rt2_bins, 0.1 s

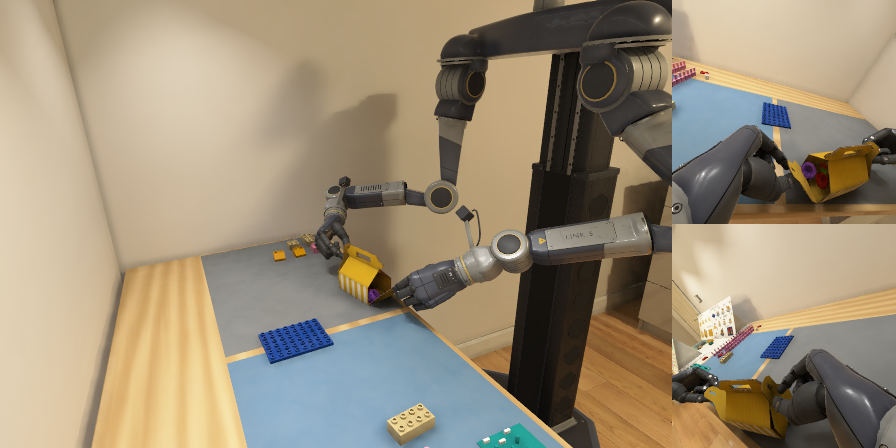R 458 -158 856, -18 86 -47, 98 21 0, 0, tips 16 37 124, 16 57 125, 6 43 74, -9 40 66, -21 39 60. L 415 41 844, 17 -79 -59, -98 -21 0, 0, tips 15 -36 124, 16 -57 125, 6 -44 74, -10 -40 66, -21 -39 59. Base. Camera 824 698 1263, -35 -88 -33, -92 39 -5

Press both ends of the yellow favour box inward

0 128 128 128 128 128 128 255 128 128 128 128 128 128 128 128 128 128 128 128 128 128 128 130 120 129 122 127 128 254 128 128 128 128 128 128 128 128 128 128 128 128 128 128 128 128 128 128
